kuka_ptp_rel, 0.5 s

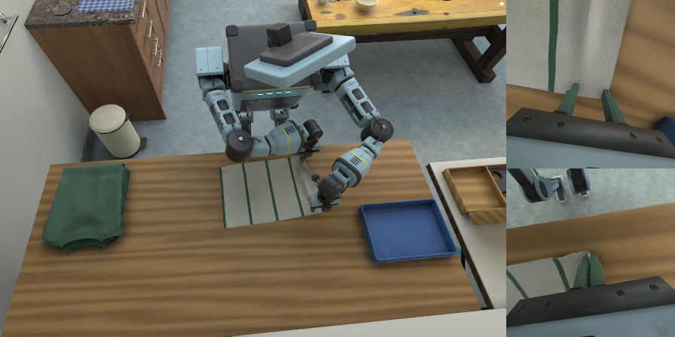R joints 113 -10 -99 98 83 -84 105, 319 130 13, 0 -2 -100, -6 100 -2, 4. L joints 107 28 -84 82 79 -88 57, 574 148 16, -1 0 -100, -5 100 0, 42. Torso joints 374. Base. Camera 998 -187 1172, -49 6 -87, 11 99 1

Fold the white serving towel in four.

R: PTP_REL {A1 0.00, A2 0.02, A3 0.01, A4 -0.03, A5 0.01, A6 0.00, A7 -0.05}
R: GRIP(5.2)
L: PTP_REL {A1 -0.26, A2 -0.30, A3 -0.12, A4 -0.09, A5 -0.30, A6 0.28, A7 0.23}
L: GRIP(34.4)
